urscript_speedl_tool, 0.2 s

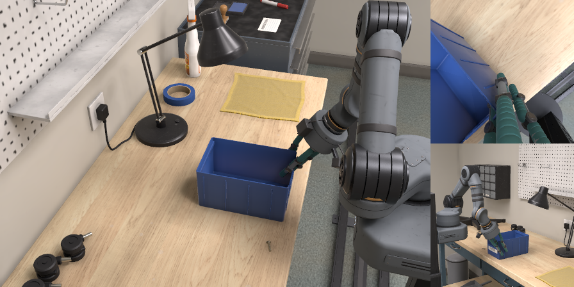R 193 878 1017, -49 86 17, 34 1 94, 26. Camera 935, 0 61 79, 100 0 0

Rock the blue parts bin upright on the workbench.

speedl(in_tool([0.000, 0.000, 0.000, 0.00, 0.00, 0.00]), a=5)
rq_move(183)
